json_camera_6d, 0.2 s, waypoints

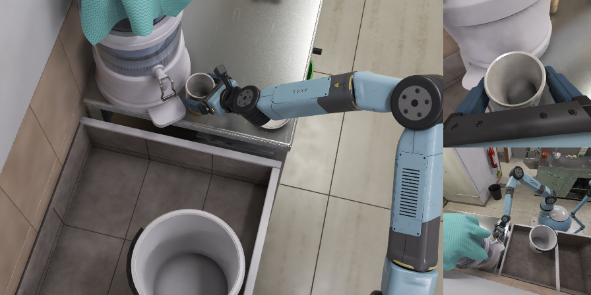R -61 -159 1810, -64 -24 73, 63 -70 33, 94. Camera 1649, 2 -41 -91
{"arm": {"position": [-0.061, -0.159, 1.810], "rotation": [-0.430, -0.673, -0.602, 0.634, -0.700, 0.329], "gripper": 0.094}}

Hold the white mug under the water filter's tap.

{"arm": {"position": [-0.061, -0.159, 1.810], "rotation": [-0.430, -0.673, -0.601, 0.634, -0.699, 0.330], "gripper": 0.094}}
